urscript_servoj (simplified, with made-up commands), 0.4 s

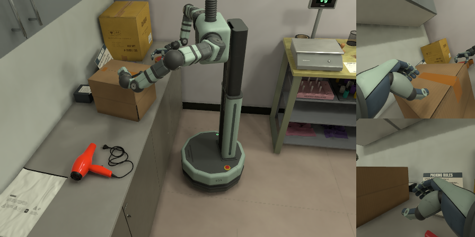R joints 83 83 23 109 -59 -17 -59, 383 -299 962, 36 81 -46, 91 -18 38, 46, tips 13 10 104, 18 69 105, 4 68 105, -11 69 102. L joints 111 43 28 77 -46 -47 -40, 538 152 1111, -22 -66 -72, -55 69 -47, 40, tips 13 -13 105, 18 -65 105, 4 -66 105, -10 -66 102. Torso joints 825. Base. Camera 350 1501 1895, -4 -76 -64, -99 9 -4
right: servoj([1.4412, 1.4512, 0.3990, 1.8975, -1.0295, -0.2994, -1.0229])
right: rq_move(111)
right: set_thumb([0.013, 0.010, 0.104])
right: set_index([0.018, 0.069, 0.105])
right: set_middle([0.004, 0.068, 0.105])
right: set_ring([-0.011, 0.069, 0.102])
left: servoj([1.9378, 0.7432, 0.4836, 1.3486, -0.8021, -0.8179, -0.6898])
left: rq_move(129)
left: set_thumb([0.013, -0.013, 0.105])
left: set_index([0.018, -0.065, 0.105])
left: set_middle([0.004, -0.066, 0.105])
left: set_ring([-0.010, -0.066, 0.102])
set_torso([0.825])
set_base([0.000, 0.000, 0.0000])

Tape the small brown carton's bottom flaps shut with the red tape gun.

right: servoj([1.5376, 1.7509, 0.5995, 1.9677, -0.4441, -0.2876, -1.2416])
right: rq_move(109)
right: set_thumb([0.013, 0.011, 0.104])
right: set_middle([0.004, 0.069, 0.106])
left: servoj([2.0617, 0.5738, 0.3488, 1.3153, -0.7313, -0.8332, -0.8186])
left: rq_move(128)
left: set_ring([-0.010, -0.067, 0.102])
set_base([0.000, 0.000, -0.0002])
